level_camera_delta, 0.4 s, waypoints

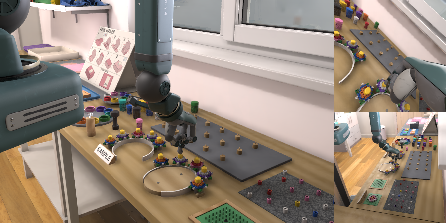R 33 405 827, -3 100 4, 73 -1 68, 0, tips 21 44 81, 17 46 124, 6 44 75. Camera 1207, 0 34 94, 100 1 0

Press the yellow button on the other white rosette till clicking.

R498494498499500500500t500500500i499503501m500500500
